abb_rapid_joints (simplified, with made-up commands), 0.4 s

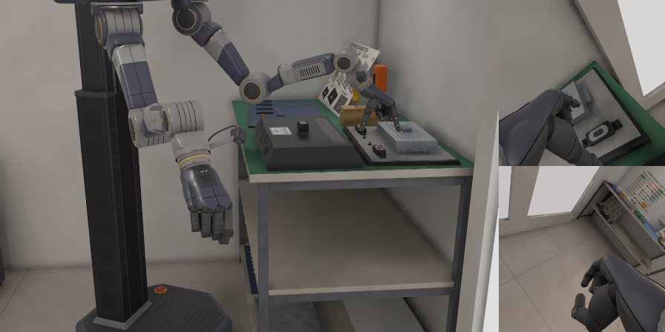R joints 42 49 6 52 -2 -64 -4, 532 -635 77, 0 0 -100, 73 -69 0, 4, tips 18 33 106, 18 61 108, 7 43 74, -10 40 66, -22 39 60. L joints 5 48 -6 58 -9 -71 23, 688 253 97, 0 -2 -100, -92 -38 0, 70, tips 15 12 123, 16 -102 125, 6 -43 75, -10 -40 66, -22 -39 60. Torso joints 618. Base. Camera 936 -1522 525, -34 89 -30, 93 35 -1
T_ROB_R: MoveAbsJ [42.3,49.2,5.8,52.3,-2.1,-64.2,-3.8], v10, fine, tool0;
T_ROB_R: g_MoveTo 4.4;
T_ROB_R: Set_thumb [18.0,32.7,106.1];
T_ROB_R: Set_index [18.1,60.8,107.5];
T_ROB_R: Set_middle [6.7,43.4,74.1];
T_ROB_R: Set_ring [-10.1,40.3,66.0];
T_ROB_R: Set_little [-21.6,38.7,59.9];
T_ROB_L: MoveAbsJ [4.8,48.3,-5.5,57.8,-8.9,-71.3,23.2], v10, fine, tool0;
T_ROB_L: g_MoveTo 69.6;
T_ROB_L: Set_thumb [14.9,12.2,122.9];
T_ROB_L: Set_index [15.5,-101.6,125.0];
T_ROB_L: Set_middle [6.0,-43.3,74.6];
T_ROB_L: Set_ring [-10.2,-39.9,65.7];
T_ROB_L: Set_little [-21.5,-38.7,59.6];
Set_torso [618.2];
Set_base [0.0,0.0,0.0];

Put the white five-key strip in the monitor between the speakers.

T_ROB_R: MoveAbsJ [42.4,49.2,5.8,52.4,-2.1,-64.3,-3.8], v10, fine, tool0;
T_ROB_R: g_MoveTo 4.6;
T_ROB_R: Set_index [18.0,60.7,107.5];
T_ROB_R: Set_middle [6.6,43.5,74.3];
T_ROB_R: Set_ring [-10.2,40.4,65.8];
T_ROB_R: Set_little [-21.3,38.7,59.9];
T_ROB_L: MoveAbsJ [6.5,43.4,-4.8,66.3,-12.1,-75.9,26.6], v100, fine, tool0;
T_ROB_L: g_MoveTo 43.6;
T_ROB_L: Set_thumb [15.0,-9.0,116.1];
T_ROB_L: Set_index [15.1,-86.4,119.6];
T_ROB_L: Set_middle [6.2,-43.3,74.9];
T_ROB_L: Set_ring [-10.3,-39.8,65.0];
T_ROB_L: Set_little [-21.4,-38.9,59.8];
Set_base [0.1,0.0,0.0];
